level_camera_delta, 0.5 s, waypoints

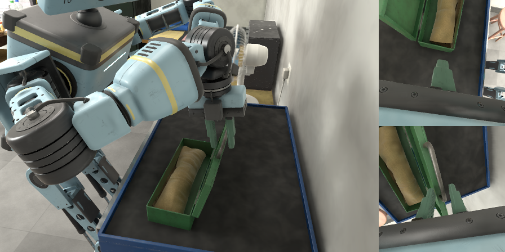R 73 368 522, 17 98 -5, 94 -18 -28, 28. L 28 424 765, -13 87 -48, -96 1 27, 0. Base. Camera 545, 0 53 85, 100 0 0

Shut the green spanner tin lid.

R500503500500500500485 L500501500500500500501 B500500500
